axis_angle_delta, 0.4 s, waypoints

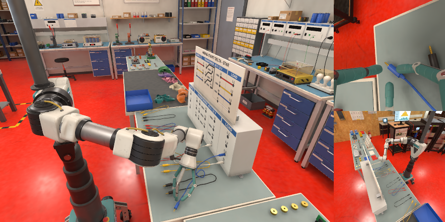R 486 -342 849, -43 -44 -79, 57 55 -61, 28, tips 0 -20 199, 18 10 199, -17 10 199. Base. Camera 284 -884 1619, 24 85 -48, 96 -28 -1

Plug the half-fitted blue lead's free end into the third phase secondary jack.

position: -0.6 -0.4 -3.5; rotation: 0.10 0.17 0.98 1.2; gripper: 2.8; thumb: 0.0 0.0 0.0; index: 0.1 0.0 0.0; middle: -0.1 0.0 0.0
base: 0.0 0.0 0.0
